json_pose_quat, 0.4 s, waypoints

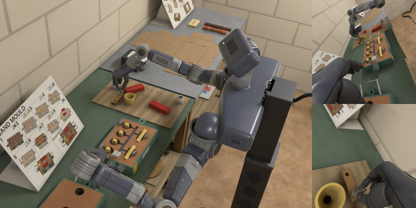R 659 -218 932, 0 0 -100, 78 63 0, 0, tips 15 35 124, 17 54 126, 6 43 71, -10 40 63, -21 39 57. L 391 423 1063, 6 -16 -98, -34 92 -17, 96, tips 15 12 123, 21 -106 124, 4 -106 125, -13 -107 122, -28 -104 102. Base. Camera -111 1221 2109, 29 -74 -61, -91 -41 7
{"right": {"position": [0.659, -0.218, 0.932], "rotation": [0.000, -0.431, -0.902, 0.003], "gripper": 0.000, "thumb": [0.015, 0.035, 0.124], "index": [0.017, 0.054, 0.126], "middle": [0.006, 0.043, 0.071], "ring": [-0.010, 0.040, 0.063], "little": [-0.021, 0.039, 0.057]}, "left": {"position": [0.391, 0.423, 1.063], "rotation": [0.013, -0.175, 0.981, -0.086], "gripper": 0.096, "thumb": [0.015, 0.012, 0.123], "index": [0.021, -0.106, 0.124], "middle": [0.004, -0.106, 0.125], "ring": [-0.013, -0.107, 0.122], "little": [-0.028, -0.104, 0.102]}, "base": [0.000, 0.000, 0.000]}

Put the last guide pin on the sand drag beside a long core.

{"right": {"position": [0.636, -0.201, 0.987], "rotation": [0.001, -0.434, -0.901, -0.001], "thumb": [0.017, 0.049, 0.120], "index": [0.019, 0.040, 0.120], "middle": [0.006, 0.043, 0.067], "ring": [-0.010, 0.040, 0.058], "little": [-0.020, 0.039, 0.054]}, "base": [-0.001, 0.000, 0.000]}
